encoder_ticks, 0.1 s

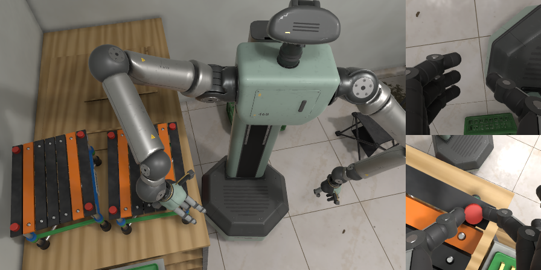R joints -22 130 16 118 -57 48 101, 388 -323 1075, -24 29 -93, 76 65 0, 16, tips 0 -18 143, 23 78 145, 0 16 145, -23 81 144. L joints 40 55 -132 95 -4 -31 -155, 154 355 534, 0 0 -100, 0 -100 0, 30, tips 0 25 145, 23 -23 146, 0 -23 146, -23 -23 146. Torso joints 755. Base. Camera 769 -253 2050, -54 -1 -84, -1 100 0
1794,3522,2226,3394,1404,2591,3193,16,0,-18,143,23,78,145,0,16,145,-23,81,144,2508,2674,550,3128,1999,1697,281,30,0,25,145,23,-23,146,0,-23,146,-23,-23,146,755,0,0,2048

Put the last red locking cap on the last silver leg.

1795,3522,2227,3394,1403,2591,3193,1,0,8,130,23,77,145,0,-23,122,-23,81,145,2508,2674,550,3128,1999,1697,281,30,0,24,144,23,-23,146,0,-23,146,-23,-23,146,755,0,0,2048
